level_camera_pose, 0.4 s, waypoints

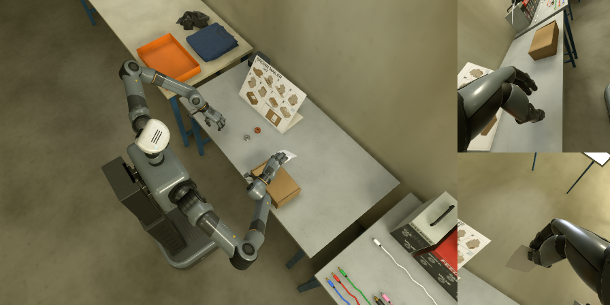R 216 1335 685, 61 41 67, 27 -91 32, 0, tips 16 40 123, 24 50 123, 6 55 124, -13 52 120. L -129 1465 954, 0 100 0, -94 0 34, 46, tips 17 -16 124, 26 -78 124, 6 -78 124, -15 -78 121. Base. Camera 2438, -3 88 47, 100 3 0
R554834421561541567527409532000t500500500i500500500m500500500r500500500 L468866488500600500406500534046t500500500i500500500m500500500r500500500 B500500500

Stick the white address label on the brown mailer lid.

Rt503513495i499491496m500495497r500499499 Li500500501 B499500398
